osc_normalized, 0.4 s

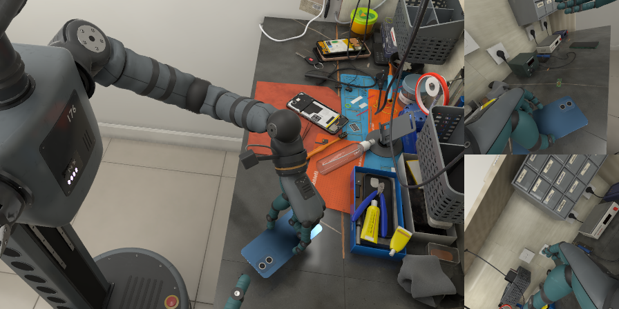R 456 -201 1025, 59 81 7, 81 -58 -9, 96, tips 15 -12 123, 21 106 124, 4 106 125, -13 107 122, -28 104 102. L 473 14 830, -20 -24 -95, -75 66 0, 38, tips 16 -9 124, 15 -80 126, 6 -45 62, -10 -43 56, -22 -42 51. Camera 423 -359 1533, -9 62 -78, 99 15 0

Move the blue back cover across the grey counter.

[0.000, 0.000, 0.000, 0.000, 0.000, 0.000, -1.00, 0.000, 0.000, 0.000, 0.000, 0.000, 0.000, 0.000, 0.000, 0.000, 0.000, 0.000, 0.000, 0.000, 0.000, 0.000, -0.083, 0.123, -0.040, 0.005, 0.005, -0.742, 0.53, 0.000, 0.000, 0.000, 0.000, 0.000, 0.000, 0.000, 0.000, 0.000, 0.000, 0.000, 0.000, 0.000, 0.000, 0.000]
